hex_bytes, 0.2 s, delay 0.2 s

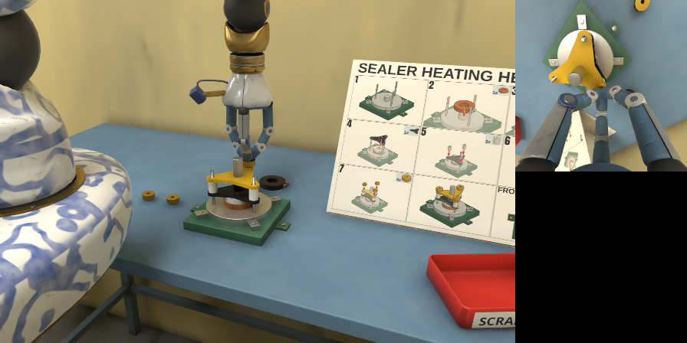R -18 289 767, 0 100 0, 15 0 99, 0, tips 0 -5 146, 7 4 146, -6 5 146. Base. Camera 404, 0 39 92, 100 0 0

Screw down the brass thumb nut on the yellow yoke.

8068048018067F2DBFFF2800800800800800800800800800800800800
